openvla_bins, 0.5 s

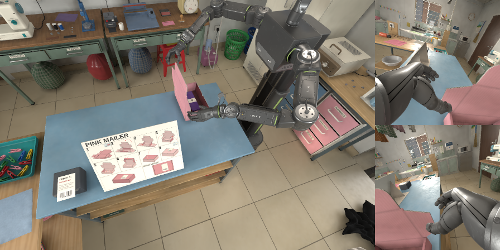R -91 -400 1133, -2 100 5, -100 -2 -6, 44, tips 13 11 104, 18 67 106, 4 67 105, -10 69 102, -23 70 92. L 38 -80 937, -53 -26 81, 80 -49 36, 66, tips 13 0 105, 17 -78 106, 3 -79 106, -11 -79 102, -23 -79 90. Base. Camera 1777, 6 -54 -84

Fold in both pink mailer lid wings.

128 158 129 128 128 128 100 128 133 128 128 122 127 128 123 128 128 122 128 128 124 128 112 121 151 128 128 128 175 127 123 128 128 131 128 128 134 128 128 134 128 128 136 129 128 128 128
